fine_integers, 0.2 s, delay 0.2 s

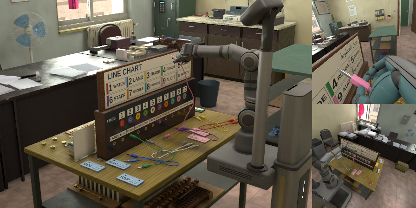R 533 -74 430, 81 -6 -58, -7 -100 0, 2, tips 15 28 90, 15 48 91, 5 37 53. Base. Camera -736 1706 942, 59 -74 -32, -79 -62 -1
53295,-7357,42953,27598,-997,14290,211,1504,2818,8955,1539,4836,9086,514,3741,5275,0,0,0

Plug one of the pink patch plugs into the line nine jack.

46556,-8768,35632,28345,-1367,12535,0,1936,5274,7446,2236,2440,6797,514,3743,5266,2,-1,-1
